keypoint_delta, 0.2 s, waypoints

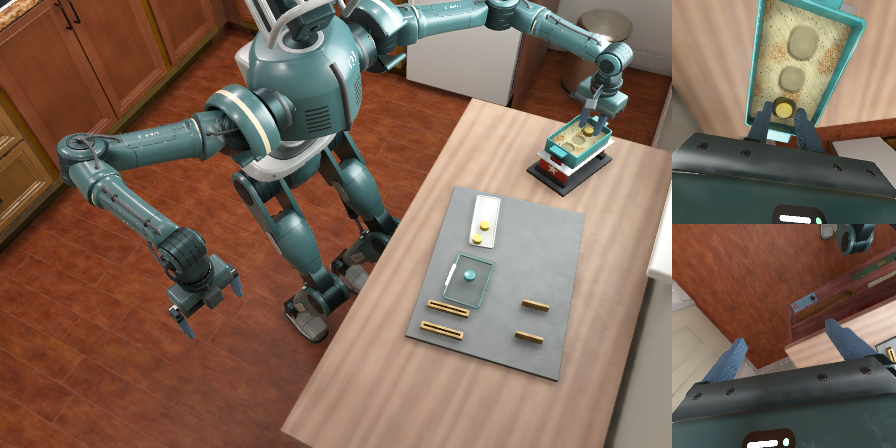R -317 992 558, 0 100 0, 70 0 71, 110. L 570 1101 1116, 0 100 -1, -63 0 77, 32. Base. Camera 1221, -6 79 61, 100 8 0

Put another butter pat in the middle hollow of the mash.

R500500500 L479480483503500501497500497 B500500500
